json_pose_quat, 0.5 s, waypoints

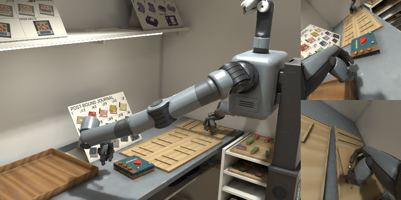R 443 -500 13, 4 -1 -100, 79 -62 3, 11, tips 17 27 107, 26 65 109, 6 44 74, -13 40 66. L 606 310 88, -1 0 -100, -18 98 0, 29, tips 17 -24 124, 26 -70 125, 6 -70 124, -13 -40 67. Base. Camera -353 1505 806, 50 -82 -27, -85 -53 3
{"right": {"position": [0.443, -0.500, 0.013], "rotation": [0.012, 0.899, 0.437, 0.014], "gripper": 0.011, "thumb": [0.017, 0.027, 0.107], "index": [0.026, 0.065, 0.109], "middle": [0.006, 0.044, 0.074], "ring": [-0.013, 0.040, 0.066]}, "left": {"position": [0.606, 0.310, 0.088], "rotation": [0.003, 0.091, -0.996, -0.001], "gripper": 0.029, "thumb": [0.017, -0.024, 0.124], "index": [0.026, -0.070, 0.125], "middle": [0.006, -0.070, 0.124], "ring": [-0.013, -0.040, 0.067]}, "base": [0.000, 0.000, 0.000]}

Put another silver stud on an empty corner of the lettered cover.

{"right": {"position": [0.443, -0.501, 0.011], "gripper": 0.003, "thumb": [0.017, 0.031, 0.108], "index": [0.024, 0.056, 0.109], "ring": [-0.013, 0.041, 0.066]}, "left": {"gripper": 0.030, "middle": [0.006, -0.070, 0.125], "ring": [-0.013, -0.040, 0.066]}}
